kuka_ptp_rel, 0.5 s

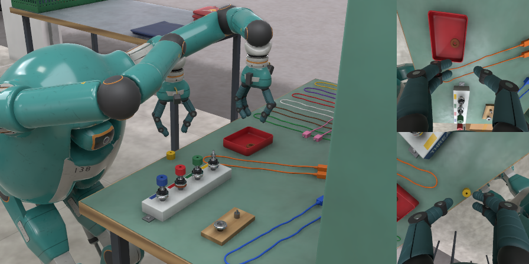R joints 136 12 -67 98 102 -95 -118, 281 172 100, 1 1 -100, -58 -81 -1, 36, tips 0 -27 145, 12 26 146, -12 26 146. L joints 147 104 -101 118 -70 94 43, 426 349 126, 0 0 -100, 100 2 0, 40, tips 0 29 145, 12 -28 146, -12 -28 146. Torso joints 326. Base. Camera 1192 -771 704, -60 68 -42, 75 66 0

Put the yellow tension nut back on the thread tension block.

R: PTP_REL {A1 -3.77, A2 -1.80, A3 -3.90, A4 2.76, A5 -4.53, A6 3.20, A7 2.62}
R: GRIP(36.0)
L: PTP_REL {A1 0.05, A2 0.11, A3 0.03, A4 0.12, A5 0.01, A6 0.05, A7 0.04}
L: GRIP(39.9)
